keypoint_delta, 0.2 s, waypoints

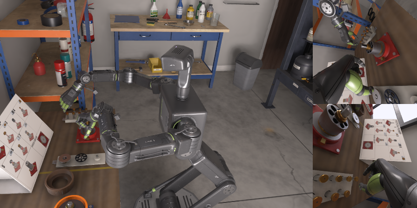R -484 899 1290, -42 89 16, -34 1 -94, 14, tips 15 26 124, 16 67 125, 6 44 75, -10 40 66, -22 39 60. L -329 873 1052, -44 86 -26, 50 0 -87, 47, tips 15 -5 124, 15 -89 125, 6 -43 74, -10 -40 66, -21 -39 60. Base. Camera 992, 3 54 84, 100 -6 0

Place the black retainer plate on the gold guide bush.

R500500500502500505499500497t500500501i500500500m500500500r500500500l500500500 L498523458505500501505500491t500500500i500500500m500500500r500500500l501500499 B500500500
